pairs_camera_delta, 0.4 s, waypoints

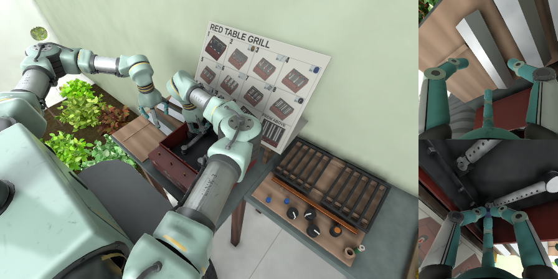R -28 -50 837, 23 48 85, -96 -5 28, 10, tips 0 -13 146, 11 6 146, -12 6 146. L -226 -94 905, 6 64 77, 72 -56 41, 80, tips 0 48 147, 42 -24 147, -42 -24 146. Base. Camera 676, -7 -64 -77

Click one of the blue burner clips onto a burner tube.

R: position x=+2 y=+5 z=+5 grip=-10 thumb thumb_x=+0 thumb_y=+6 thumb_z=-3 index index_x=-7 index_y=-3 index_z=-4 middle middle_x=+8 middle_y=-4 middle_z=-4 | L: position x=+0 y=+0 z=+0 grip=+1 thumb thumb_x=+0 thumb_y=+1 thumb_z=+0 index index_x=+0 index_y=+0 index_z=+0 middle middle_x=+0 middle_y=+0 middle_z=+0 | base forward=+0 left=+0 turn_left=+0.0
